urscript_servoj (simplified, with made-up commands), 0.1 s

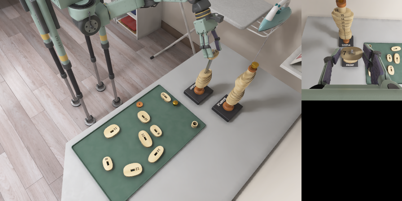R joints -84 92 63 95 91 78 -13, 769 308 314, 64 -3 -77, 0 -100 4, 63. Torso joints 607. Base. Camera 1085 -377 937, -40 40 -83, 67 74 4
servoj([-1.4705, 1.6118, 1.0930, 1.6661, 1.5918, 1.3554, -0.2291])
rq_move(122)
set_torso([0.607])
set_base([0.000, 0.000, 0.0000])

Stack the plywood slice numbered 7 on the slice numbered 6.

servoj([-1.4941, 1.5547, 1.1414, 1.7173, 1.6382, 1.3120, -0.2356])
rq_move(140)
